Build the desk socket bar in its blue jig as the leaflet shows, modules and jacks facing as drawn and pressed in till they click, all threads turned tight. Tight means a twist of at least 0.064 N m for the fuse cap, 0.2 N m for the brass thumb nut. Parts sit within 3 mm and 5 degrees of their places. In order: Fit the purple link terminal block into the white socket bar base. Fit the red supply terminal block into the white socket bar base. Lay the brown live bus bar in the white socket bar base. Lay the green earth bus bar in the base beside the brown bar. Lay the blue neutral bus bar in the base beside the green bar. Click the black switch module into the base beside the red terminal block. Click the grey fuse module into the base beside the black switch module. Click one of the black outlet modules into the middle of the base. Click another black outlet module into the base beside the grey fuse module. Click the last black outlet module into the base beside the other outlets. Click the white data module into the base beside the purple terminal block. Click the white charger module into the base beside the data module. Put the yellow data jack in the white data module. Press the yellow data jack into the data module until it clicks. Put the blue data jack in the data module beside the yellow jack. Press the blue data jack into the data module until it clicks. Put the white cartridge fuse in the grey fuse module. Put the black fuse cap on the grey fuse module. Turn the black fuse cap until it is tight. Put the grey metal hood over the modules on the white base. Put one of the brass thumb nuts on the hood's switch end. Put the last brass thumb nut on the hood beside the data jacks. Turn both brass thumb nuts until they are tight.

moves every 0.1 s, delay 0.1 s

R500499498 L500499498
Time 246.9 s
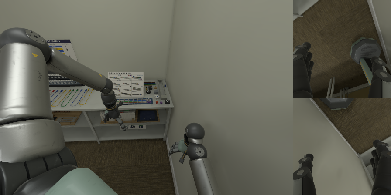C537 R548661322500600499416500554126t500425645i523574647m500574647r477574647e552632237 L445649373500600501584500446126t500576645i523426647m500426647r477426647e412520334 E532538

hold
L499498499500499500500
L496497500501498500500
L493496500501496500500
L491495500501494501500
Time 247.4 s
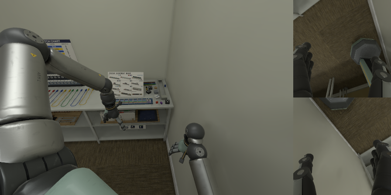C537 R548661322500600499416500554126t500425645i523574647m500574647r477574647e552632237 L443649374500600501586501449126t500576645i523426647m500426647r477426647e411519333 E532538

L488494501502493501500
L485494500502492500500
L484494500502490500500e491498493
L482494500502489500500e492497493
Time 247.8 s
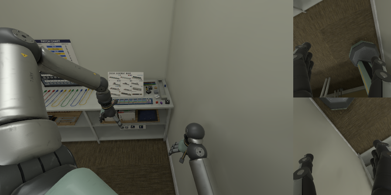C537 R548661322500600499416500554126t500425645i523574647m500574647r477574647e552632237 L437647375499600504592502460126t500576645i523426647m500426647r477426647e406518330 E532538

R501499499 L481493499502488500500
L479494498502486500500
L478495496502485500500
L478496495501484500500
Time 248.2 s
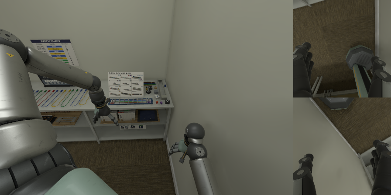C537 R549661322500600499416500554126t500425645i523574647m500574647r477574647e552632237 L428645374499600506598502480126t500576645i523426647m500426647r477426647e400518325 E532538

L479497493501483499500
L480500491501482498500e481507487
L482502490500482498500e480510487
L483504488500482498500e481512487
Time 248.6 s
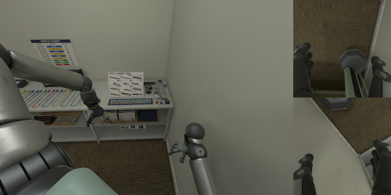C537 R549661322500600499416500554126t500425645i523574647m500574647r477574647e552632237 L419645371500600507599499510126t500576645i523426647m500426647r477426647e392521319 E532538

L486506486500481498500e482515488
L490508485499481497500e482516488
L494510484498482496500e483518489
L498512483498482496500e484522490
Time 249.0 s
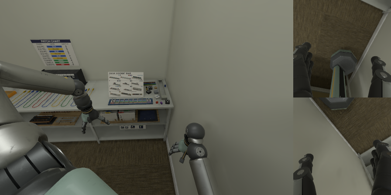C537 R549661322500600499416500554126t500425645i523574647m500574647r477574647e552632237 L415649366503600506594495534126t500576645i523426647m500426647r477426647e384526313 E532538

L503514482497482496500e485523491
L507515482496483496500e488525494
L511515483496484496500e490525495
L516516483496484496500e492526497
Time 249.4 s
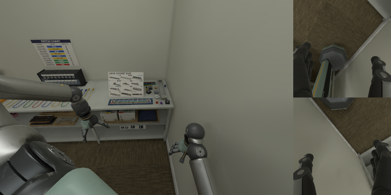C537 R549661322500600499416500554126t500425645i523574647m500574647r477574647e552632237 L418657358509600501579492560126t500576645i523426647m500426647r477426647e378536310 E532538

L520516483495485496500e494527499
L523515484495487496500e497527502
L525514485495488496500e500527504
L527512487495488497500e502523507
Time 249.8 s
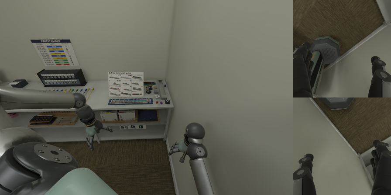C537 R549661322500600499416500554126t500425645i523574647m500574647r477574647e552632237 L429664352516599496565493576126t500576645i523426647m500426647r477426647e376546310 E532538

L529510488495489498500e504523509
L530508489495491498500e506522510
L530507489495492499500
L529504491496493500500
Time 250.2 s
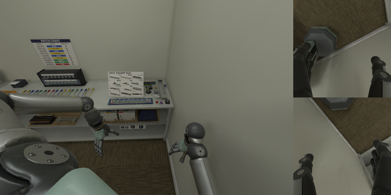C537 R549660322500600499416500554126t500425645i523574647m500574647r477574647e552632237 L440666348518598491555497584126t500576645i523426647m500426647r477426647e378555314 E532538

L528503493497494500500e511515514
L526501494497494501500e512512515
L525499496498494502500e513510516
L522498497499496502500e513504517
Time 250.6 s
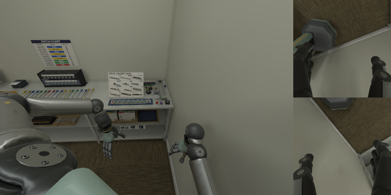C537 R549661322500600499416501554126t500425645i523574647m500574647r477574647e552632237 L452669345518598489547502588126t500576645i523426647m500426647r477426647e384562320 E532538

L520496499499496503500e514501516
L519494500500496503500e516500517
L515494500500496504500e514497515
L512494501501496504500e514496514
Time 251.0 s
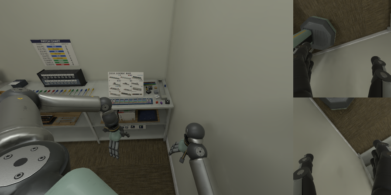C537 R549661322500600499416500554126t500425645i523574647m500574647r477574647e552632237 L459667346514598489541504591126t500576645i523426647m500426647r477426647e389561326 E532538

L510493503502497504500e515495514
L508493504502497504500e513494512
L507492504502497504500e512493511
L505492504502497504500e512495510
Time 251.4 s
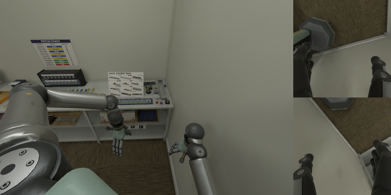C537 R549661322500600499416501554126t500425645i523574647m500574647r477574647e552632237 L463664348509599493536504593126t500576645i523426647m500426647r477426647e395558331 E532538

L503492505502498504500e509493508
L502493505503498503500e511492509
L502493505503498503500e509493507
L501493504502498503500e508494507
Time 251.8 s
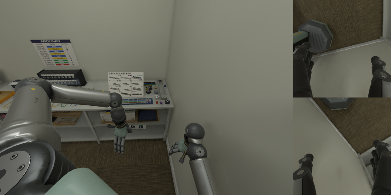C537 R548661322500600499416501554126t500425645i523574647m500574647r477574647e552632237 L463661351504600497533502594126t500576645i523426647m500426647r477426647e398555334 E532538

L500494503502498503500e506494505
L500495503502498502500e506495503
L500496502502499502500e504496503
L500496501501499501500e503497502
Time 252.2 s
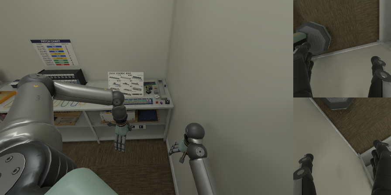C537 R548661322500600499416501554126t500425645i523574647m500574647r477574647e552632237 L463659353500600500530500595126t500576645i523426647m500426647r477426647e400553335 E532538

Le504497502
hold
hold
hold
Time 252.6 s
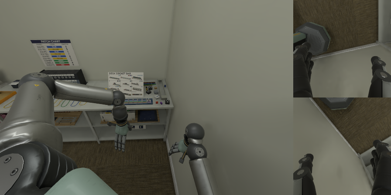C537 R548661322500600499416500554126t500425645i523574647m500574647r477574647e552632237 L463660353500600499530501595126t500576645i523426647m500426647r477426647e401553336 E532538

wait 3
L501498498
hold
L500498498
hold
hold
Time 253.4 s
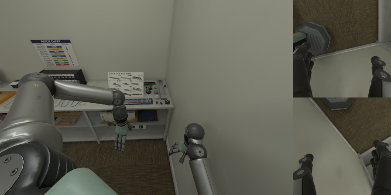C537 R548661322500600499416500554126t500425645i523574647m500574647r477574647e552632237 L463659353500600499530500595126t500576645i523426647m500426647r477426647e401553335 E532538

hold
B502502501
B505507502
B509514503
B513520505
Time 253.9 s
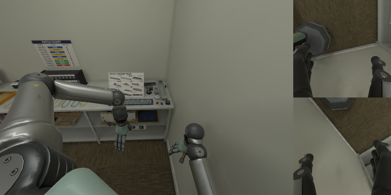C537 R548661323500600499416500554126t500425645i523574647m500574647r477574647e551632239 L463659354500600500530500595126t500576645i523426647m500426647r477426647e400553337 E532538

L499501501500500500500 B517526506
B520532508
B524538509
B527541510
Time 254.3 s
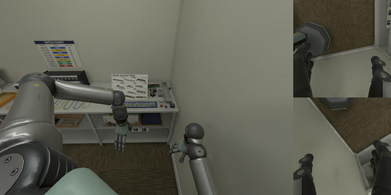C537 R548661322500600499416500554126t500425645i523574647m500574647r477574647e551632238 L463659353500600500530500595126t500576645i523426647m500426647r477426647e400553336 E532538

L499499499 B530545511
B531549512
B533553513
B536556514
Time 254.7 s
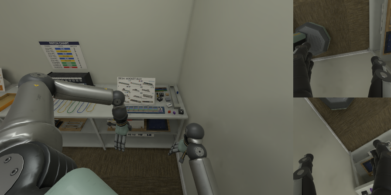C537 R548661322500600499416500554126t500425645i523574647m500574647r477574647e553632234 L463659353500600500530500595126t500576645i523426647m500426647r477426647e402553333 E532538

B500500500
hold
hold
hold
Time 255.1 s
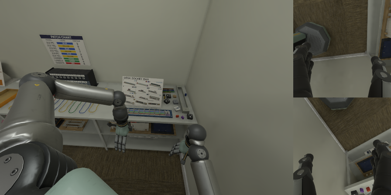C539 R552661314501600498416502554126t500425645i523574647m500574647r477574647e557633223 L467660345501600499530501595126t500576645i523426647m500426647r477426647e405551325 E532538

hold
hold
hold
hold
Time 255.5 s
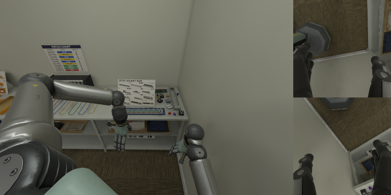C537 R549662323501600499416501554126t500425645i523574647m500574647r477574647e554632239 L463660354501600500530500595126t500576645i523426647m500426647r477426647e402553337 E532538

hold
hold
R507496488 L507492488 B500500500
hold
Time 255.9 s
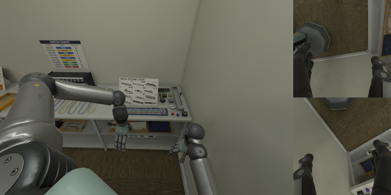C537 R548661322499600499416500554126t500425645i523574647m500574647r477574647e550633237 L462659353500600500530500595126t500576645i523426647m500426647r477426647e399552336 E532538

hold
hold
R500501504 L500502504
hold
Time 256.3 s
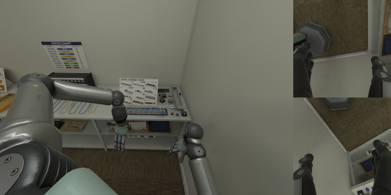C538 R549662322500600499416501554126t500425645i523574647m500574647r477574647e553632237 L463660353500600499530500595126t500576645i523426647m500426647r477426647e401553335 E532538

R503498497
R503499495501500499500
R505500495502499498500
R509502497502498497500
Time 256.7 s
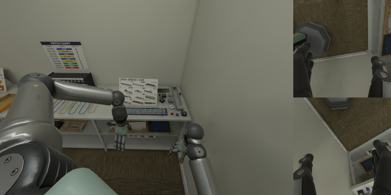C537 R549662322501600500416501554126t500425645i523574647m500574647r477574647e552633237 L462659353500600500530500595126t500576645i523426647m500426647r477426647e400553336 E532538

R513503498503498496500
R517504497504498495500
R520503495505496494500
R522502495507495493500
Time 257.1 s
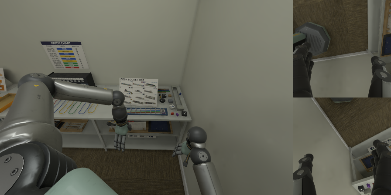C538 R556663321509599506414505550126t500425645i523574647m500574647r477574647e558634232 L463660353500600500530500595126t500576645i523426647m500426647r477426647e400553335 E532538

R523499497508493491500e524502485
R523496499509490489500e529500486
R522492502510487488500
R520489503511484486500
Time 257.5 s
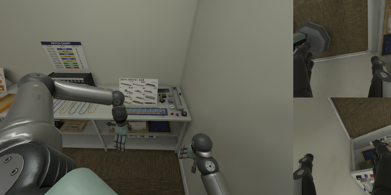C537 R566662322522595521408513538126t500425645i523574647m500574647r477574647e569634225 L463660353500600500530500595126t500576645i523426647m500426647r477426647e400553335 E532538

R516486503512481485500
R511484501512478485500
R505484498512476486500
R499484495511474486500
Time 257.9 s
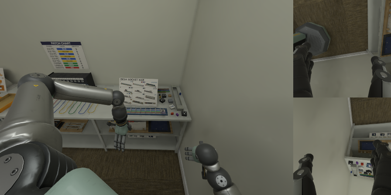C537 R571654323531581549406532507126t500425645i523574647m500574647r477574647e585631215 L463659353500600500530500595126t500576645i523426647m500426647r477426647e400553335 E532538

R488484494510470485500
R502499499500500500500
hold
hold
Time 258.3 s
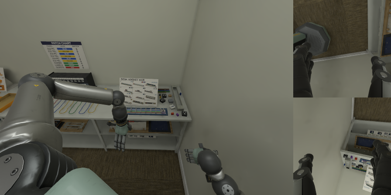C537 R571654323531581550406533505126t500425645i523574647m500574647r477574647e587631214 L463660353500600500530500595126t500576645i523426647m500426647r477426647e401553336 E532538

R501500499
hold
R501499499
B501504501
B504511503
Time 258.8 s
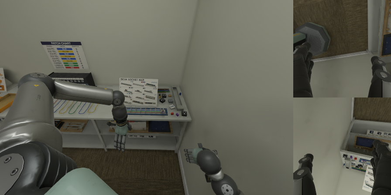C537 R570654324531581550406533506126t500425645i523574647m500574647r477574647e587631214 L462659354500600500530500595126t500576645i523426647m500426647r477426647e400553336 E532538

B507520504
B510528506
R496500502500500500500 B513537508
B516544510
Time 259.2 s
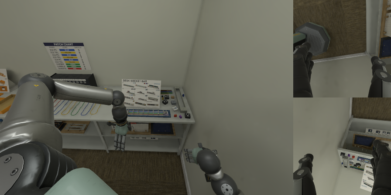C537 R570654324531581550406532506126t500425645i523574647m500574647r477574647e585631215 L462659354500600500530500595126t500576645i523426647m500426647r477426647e399553336 E532538

L498500500 B517550511
R499499500 B518553512
B520557512
B521559513
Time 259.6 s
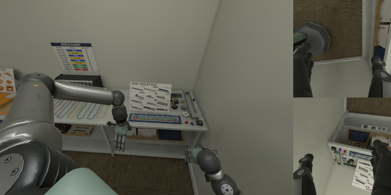C537 R570654324531581550406533506126t500425645i523574647m500574647r477574647e588631211 L462660354500600500530500595126t500576645i523426647m500426647r477426647e403553333 E532538

B521561514
B521562514
B521560513
B521559513
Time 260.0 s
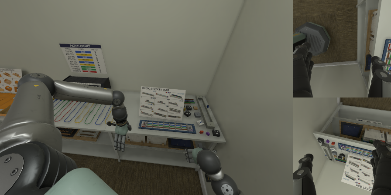C537 R570654323531581550406533505126t500425645i523574647m500574647r477574647e589631210 L463660353500600500530500595126t500576645i523426647m500426647r477426647e403553333 E532538

B520556513
B517550511
B516545510
B514538508
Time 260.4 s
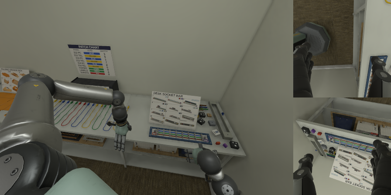C538 R571654323531581550406533506126t500425645i523574647m500574647r477574647e589631210 L463660353500600500530500595126t500576645i523426647m500426647r477426647e403553333 E532538

B511531507
B508523505
B505515504
hold
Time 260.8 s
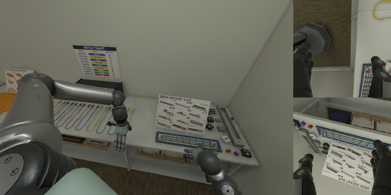C538 R571654323531581550406533506126t500425645i523574647m500574647r477574647e587631212 L463660353500600499530500595126t500576645i523426647m500426647r477426647e401553334 E532538

hold
hold
hold
hold
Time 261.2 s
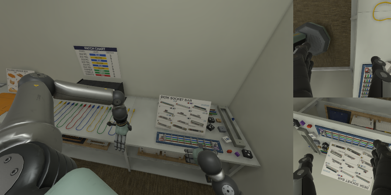C537 R570654324531581550406533506126t500425645i523574647m500574647r477574647e586631214 L463659354500600500530500595126t500576645i523426647m500426647r477426647e400553336 E532538

hold
hold
hold
hold
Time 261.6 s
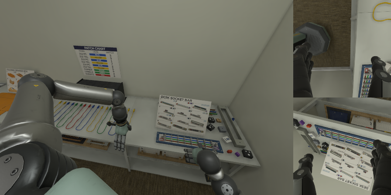C537 R570654324531581550406533506126t500425645i523574647m500574647r477574647e587631214 L463660353500600500530500595126t500576645i523426647m500426647r477426647e400553335 E532538

hold
E499500
E486503
E460508
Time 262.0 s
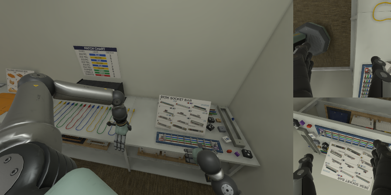C538 R567654326529581551406533503126t500425645i523574647m500574647r477574647e587631217 L459659352500600500527500596126t500576645i523426647m500426647r477426647e397553333 E530538

E426514
E394520
E370525
E358528
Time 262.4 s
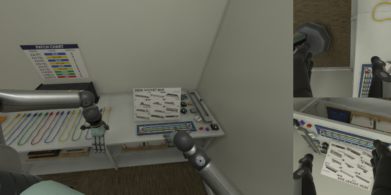C542 R527652346509581558411533468126t500425645i523574647m500574647r477574647e585629252 L416658331500600500490500600126t500576645i523426647m500426647r477426647e366551290 E509542

E359528
E373525
E400519
E435512
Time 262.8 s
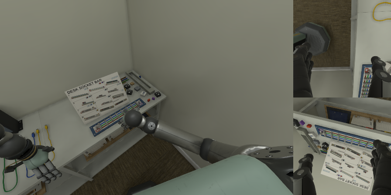C549 R455650344474581553445533423126t500425645i523574647m500574647r477574647e556627300 L372656269500600500435500576126t500576645i523426647m500426647r477426647e354549207 E474549

hold
hold
hold
hold
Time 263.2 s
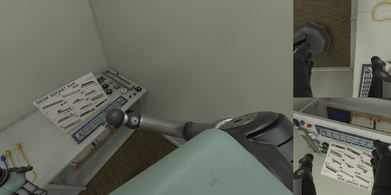C549 R446650341470581551451533419126t500425645i523574647m500574647r477574647e551626305 L370655260500600500429500571126t500576645i523426647m500426647r477426647e356549196 E470550

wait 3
R500499499
R496497499502497500500
R489494498504493501500
R482491497507488501500
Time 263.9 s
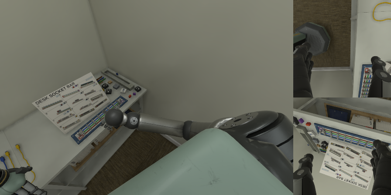C549 R442648341466578552457536417126t500425645i523574647m500574647r477574647e550626306 L370655260500600500429500571126t500576645i523426647m500426647r477426647e356549196 E470550

R475489495509484501500
R470488492511480500500
R465487488513476500500
R463487483515472499500e488483523
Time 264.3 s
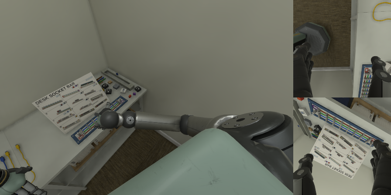C549 R429644338452570552480549415126t500425645i523574647m500574647r477574647e546621314 L370655260500600500429500571126t500576645i523426647m500426647r477426647e356549196 E470550

R464490478515469498500e487481524
R468495474516466497500e488478525
R473501472516464494500e488474527
R482509472516463492500e488470527
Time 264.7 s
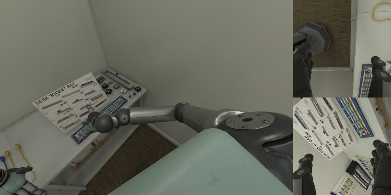C549 R414642328433563539523568430126t500425645i523574647m500574647r477574647e540610326 L370655260500600500429500571126t500576645i523426647m500426647r477426647e357549196 E470550

R492516474515463489500e489467528
R503524479515463486500e489464527
R515528486513464484500e490460526
R527531496511467481500e492458524
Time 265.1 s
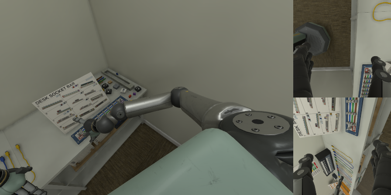C549 R414651318431570516565570471126t500425645i523574647m500574647r477574647e536595338 L370655260500600500429500571126t500576645i523426647m500426647r477426647e357548196 E470550

R538531506510471479500e493458521
R546529516508474478500e495458518
R553524523506478477500e496459515
R556517529505482477500e496458513
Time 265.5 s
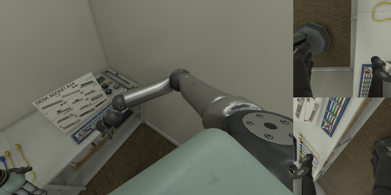C549 R433664324453588503588547509126t500425645i523574647m500574647r477574647e535577346 L370655260500600500429500571126t500576645i523426647m500426647r477426647e357549196 E470550

R558511533503485477500e497462510
R557505535502489478500e499464508
R553499531502492481500e497469505
R547495528501495483500e497474503
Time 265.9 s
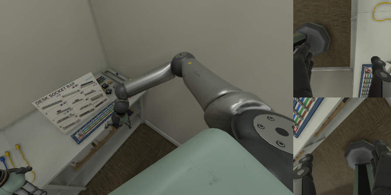C549 R460667339484599501595515528126t500425645i523574647m500574647r477574647e535562349 L370655259500600500429500571126t500576645i523426647m500426647r477426647e357549196 E470550

R541493524500497486500e497478502
R533493519500498489500e499483501
R524494513500499492500e498488501 Le499502503
R514495507500499495500
